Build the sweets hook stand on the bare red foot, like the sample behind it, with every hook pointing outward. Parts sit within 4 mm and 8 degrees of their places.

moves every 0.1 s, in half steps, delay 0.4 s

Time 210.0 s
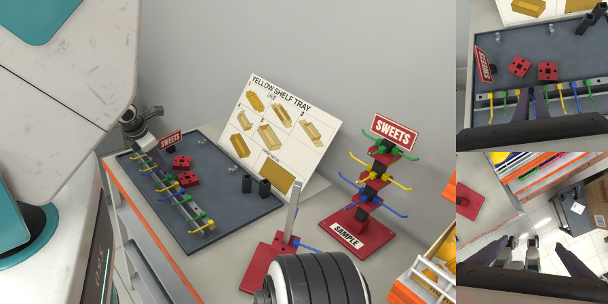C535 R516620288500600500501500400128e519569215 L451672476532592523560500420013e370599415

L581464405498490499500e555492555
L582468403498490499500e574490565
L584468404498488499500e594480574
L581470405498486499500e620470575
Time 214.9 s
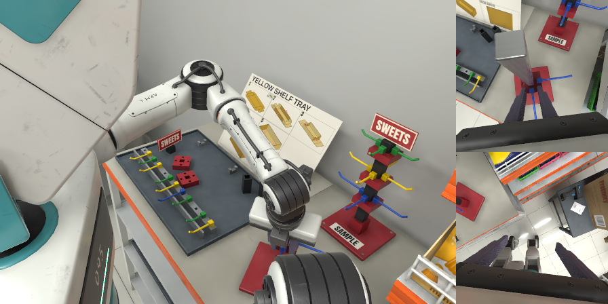C535 R516620288500600500501500400128e519569215 L534652380514593534592500462030e486572419

L428518580500516500500e404506576
L421524590500518500500
L420526592502518501500
L420528594502518501500
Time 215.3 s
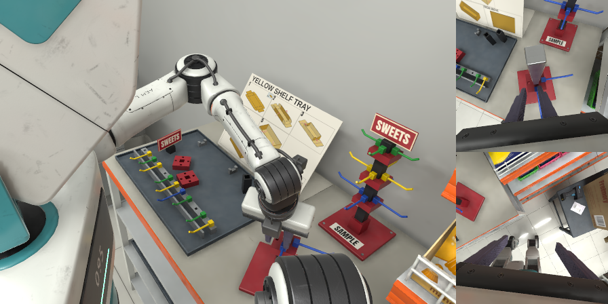C535 R516620288500600500501500400128e519569214 L530647382516593534591500459030e482570423

L420526594502518501500
L418526593502518501500
L417528595502518501500
L417528595502518501500
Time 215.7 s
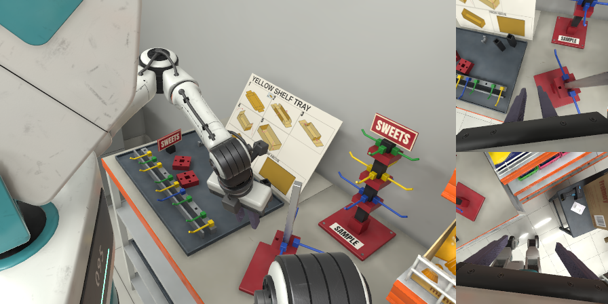C535 R516620288500600500501500400128e519569214 L513651401521593532585499447030e456574440

L417526595502518501500e325552441
L418526593502518501500
L420526592503520499500
L425528587503518499500e403506427
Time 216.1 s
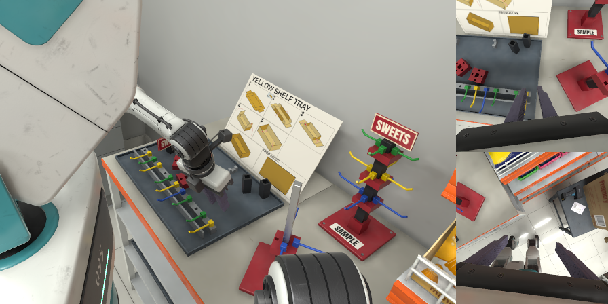C535 R516620288500600500501500400128e519569214 L495657421525592529576499435030e417586444

L432532575502514501500e435504443
L456534551502510501500
L478532525502506501500
L492520509
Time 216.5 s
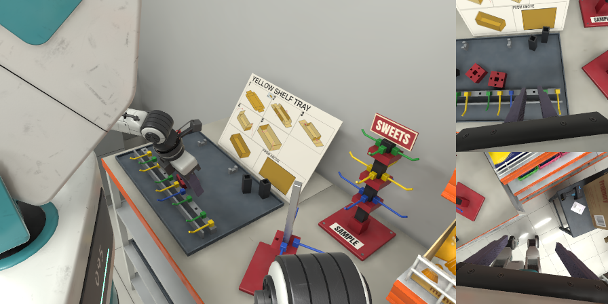C535 R516620288500600500501500400128e519569214 L480662438529592525567499426030e383594429

L497508501
L501502498
hold
hold
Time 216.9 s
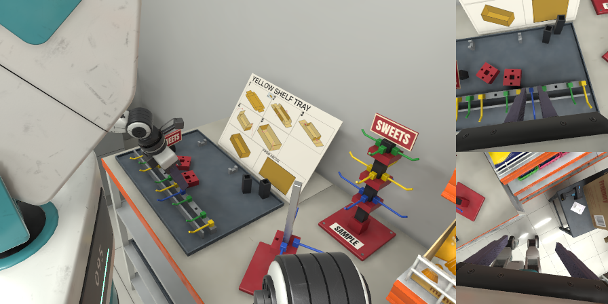C535 R516620288500600500501500400128e519569215 L468669452532592523560499420030e374594420

hold
hold
L502514501
L504528502
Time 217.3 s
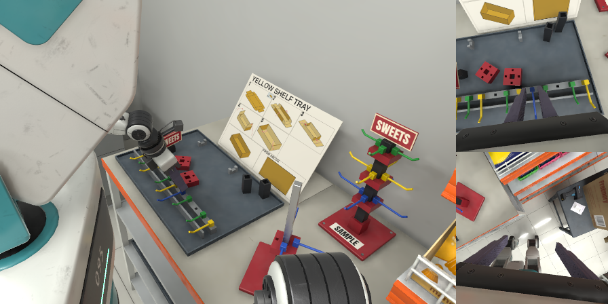C535 R516620288500600500501500400128e519569215 L467671452532592524560500420030e374594420

L501534503
L501530503500500500470e505508504
L500520500e502508501
L500508500e500504500
hold
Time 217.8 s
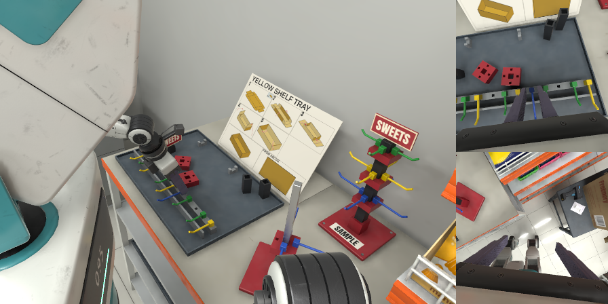C535 R516620288500600500501500400128e519569215 L468675453532592523559500420030e375594421

hold
hold
hold
hold
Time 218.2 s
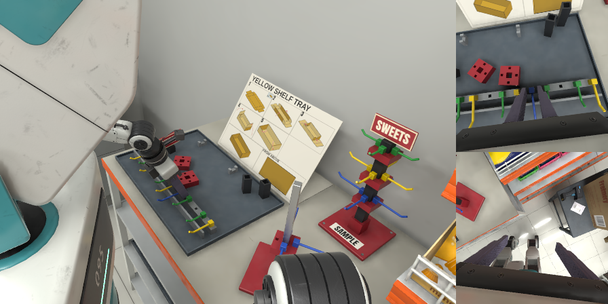C535 R516620288500600500501500400128e519569215 L468679453532592524559500420018e376595422

hold
L500482500
L503460497500502500500
L515436485500506500500e496492498
L532418468500514500500e504492506
L557422444500526500500e528494525
L579438419499536502500e555492548
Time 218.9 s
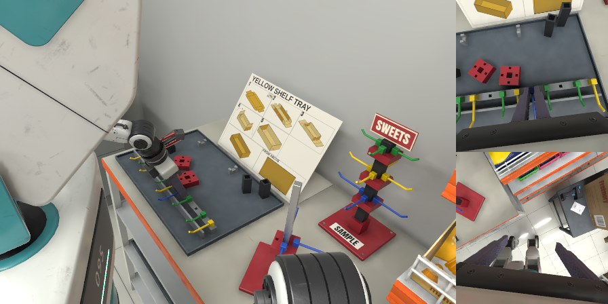C535 R516620288500600500501500400128e519569215 L468677453532592524560500420013e375595422

L593452408499542502500e576488562
L595462402497544501500e593486562
L595466402498546499500e601480558
L595468402498546499500e613478552
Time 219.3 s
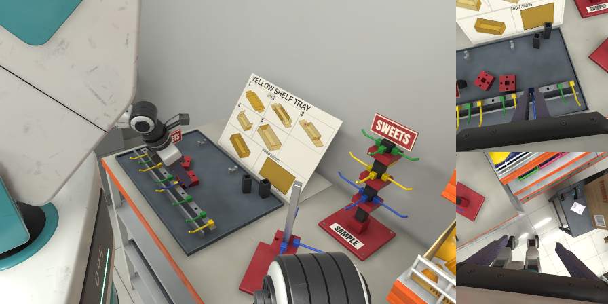C535 R516620288500600500501500400128e519569215 L474662446534592520550500414013e377593424

L595468402500544500500
L595466402500544500500
L594466401498544499500
L593468403498544499500
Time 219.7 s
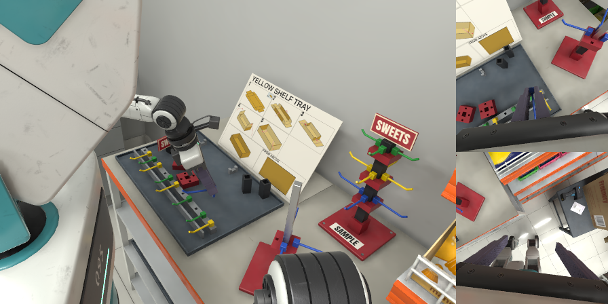C535 R516620288500600500501500400128e519569215 L495652425537592508520500402013e397590437

L583476414500540500500
L569486428500532500500e599472484
L542506453499520497500
L520522480499510497500
